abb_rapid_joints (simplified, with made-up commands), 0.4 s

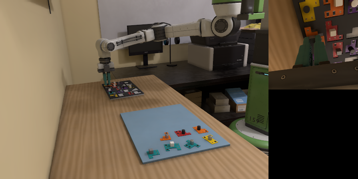R joints 68 86 -97 73 88 -82 -75, 834 -404 42, 0 0 -100, -99 17 0, 11. Torso joints 392. Base. Camera 1226 793 404, -41 -86 -32, -89 45 -6
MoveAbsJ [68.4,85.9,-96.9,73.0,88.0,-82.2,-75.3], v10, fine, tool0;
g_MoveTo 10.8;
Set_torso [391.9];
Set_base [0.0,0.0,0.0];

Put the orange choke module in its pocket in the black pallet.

MoveAbsJ [68.1,84.6,-97.3,72.2,87.0,-81.4,-75.6], v40, fine, tool0;
g_MoveTo 6.5;
Set_base [0.1,0.0,0.0];
